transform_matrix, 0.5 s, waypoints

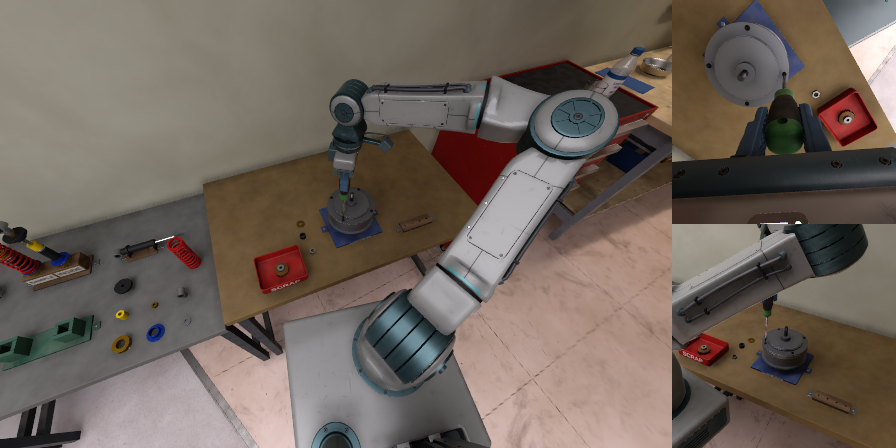R 472 2 277, -1 2 -100, -91 41 1, 31. Base. Head -12 55. Camera -6 134 797, 55 -12 -82, -22 -98 0
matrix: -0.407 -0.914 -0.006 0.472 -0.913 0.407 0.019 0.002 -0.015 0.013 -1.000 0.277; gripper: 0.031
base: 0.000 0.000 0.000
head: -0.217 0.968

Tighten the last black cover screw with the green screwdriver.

matrix: 0.701 -0.713 -0.007 0.472 -0.713 -0.701 0.016 0.002 -0.016 -0.006 -1.000 0.273; gripper: 0.022
base: 0.000 0.000 0.001
head: -0.216 0.968
